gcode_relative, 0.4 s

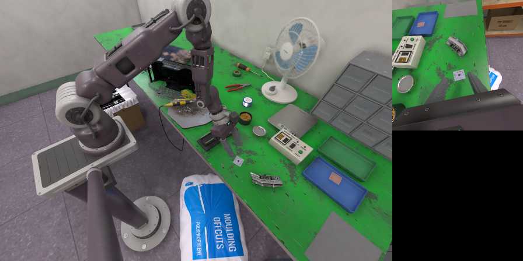R 502 -216 69, 15 -55 -82, -96 -27 0, 58. Camera 156 -400 631, 38 50 -78, 79 -61 0

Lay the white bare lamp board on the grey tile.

G91 G1 X7.2 Y-28.8 Z-44.2 A-0.1 B0.1 C1.2 S57.8
